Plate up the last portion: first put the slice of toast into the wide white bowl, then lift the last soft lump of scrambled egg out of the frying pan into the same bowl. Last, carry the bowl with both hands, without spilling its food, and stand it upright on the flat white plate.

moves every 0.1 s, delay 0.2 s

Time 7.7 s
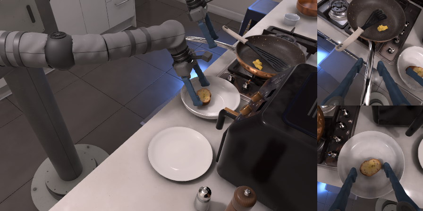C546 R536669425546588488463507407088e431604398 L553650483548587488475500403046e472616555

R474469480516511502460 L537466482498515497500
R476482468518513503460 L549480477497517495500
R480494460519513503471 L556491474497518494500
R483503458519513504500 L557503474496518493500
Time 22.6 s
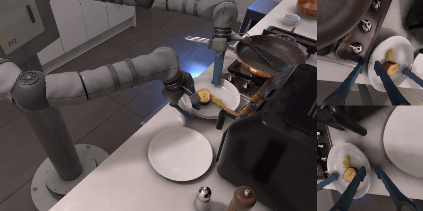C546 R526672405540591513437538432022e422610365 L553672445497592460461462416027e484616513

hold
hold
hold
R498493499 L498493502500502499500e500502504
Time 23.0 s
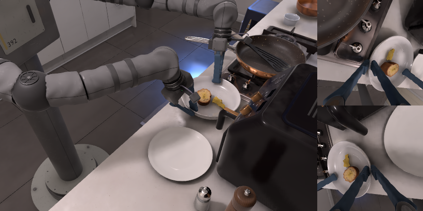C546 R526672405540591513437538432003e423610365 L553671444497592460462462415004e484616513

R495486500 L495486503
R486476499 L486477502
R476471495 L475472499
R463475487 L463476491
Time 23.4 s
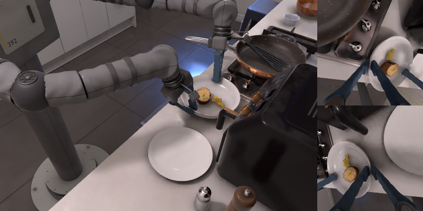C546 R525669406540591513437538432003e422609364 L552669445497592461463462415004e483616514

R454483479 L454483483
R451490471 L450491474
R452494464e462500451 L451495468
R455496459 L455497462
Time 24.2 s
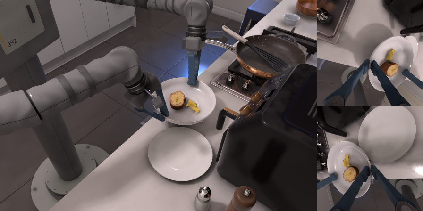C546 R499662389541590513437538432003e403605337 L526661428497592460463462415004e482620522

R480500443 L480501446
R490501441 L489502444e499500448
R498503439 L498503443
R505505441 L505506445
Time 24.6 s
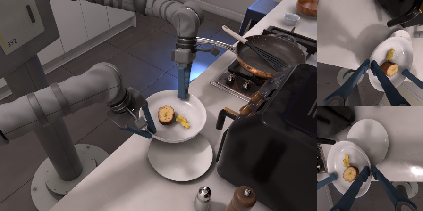C546 R490662372540591513437538432003e390605326 L517662411497592460463462415004e482622511

R510509446 L510509449
R514513459 L514513462
R514515472 L514516475
R511515485 L511516488
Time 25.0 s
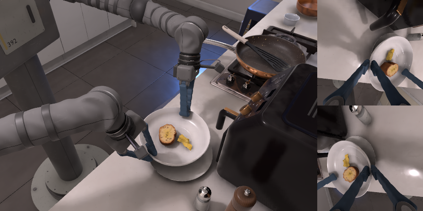C546 R491664355539591514437538432003e385605323 L518664394496592461463462415004e481620492

R507513492 L507514495
L503509499
hold
R500501498
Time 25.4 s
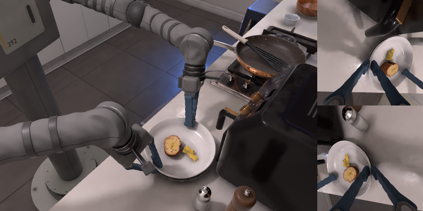C546 R495670349540591514437538432003e387608324 L522669388497592460463462415004e478620483

hold
hold
R500500500
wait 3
R500500500
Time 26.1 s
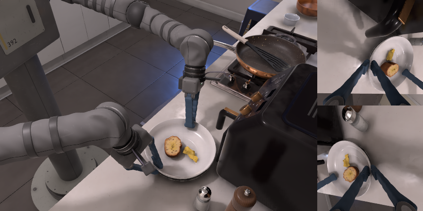C546 R495670349540591513437538432003e387608324 L522670388497592460462462415004e478620483

hold
hold
hold
R500500500500500500522 L499500501500502499522
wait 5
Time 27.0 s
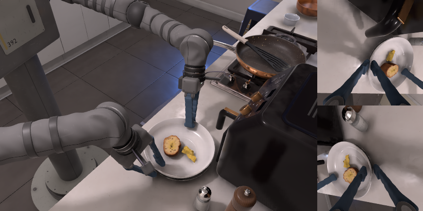C546 R495670348540591513437538432028e387608324 L522670388497592460462462416012e478620483

R499498500 L500499500
R496492497 L501491504
R492482495 L501480508
R486466494 L500464514
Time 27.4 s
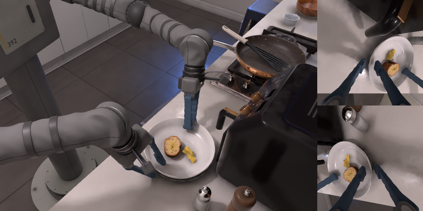C546 R495670349540591513437538432028e387608324 L522670388497592460461462416028e478620483

R482452496500500500540 L499451517500500500540
R480444498500500500540 L497443519500500500540
R481444499500500500540 L496444518500500501540
R485454500500500500540 L496454514500500501540
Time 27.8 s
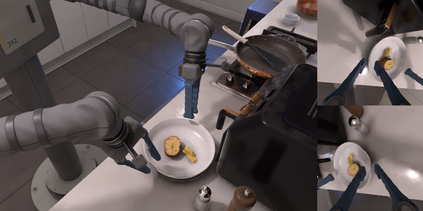C546 R490658347541591513437538432028e383604322 L522658392498592460461463416028e481616487

R489466501501500501540 L497467510501500501539
R494481500501500501531 L498481505
hold
hold
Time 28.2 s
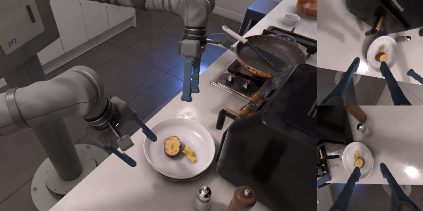C546 R485643347541590513437538433068e378595319 L521643397497592460461462416068e483608492

L500500500
hold
hold
hold
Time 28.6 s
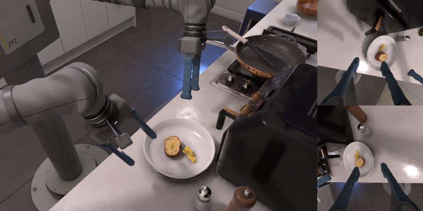C546 R485642347540591513437538433070e378594319 L521642397497592461461463416071e483606492

hold
hold
hold
hold
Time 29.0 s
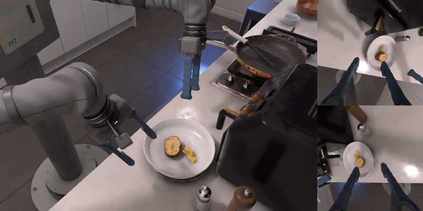C546 R485642347540591513437538433070e378594319 L521642397497592461461463416071e483606492

hold
hold
hold
hold
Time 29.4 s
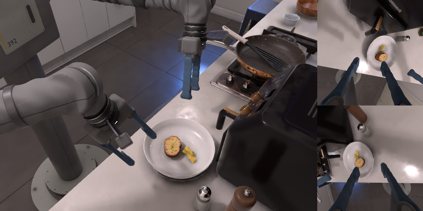C546 R485642347540591513437538433070e378594319 L521642397497592461461463416071e483606492

done
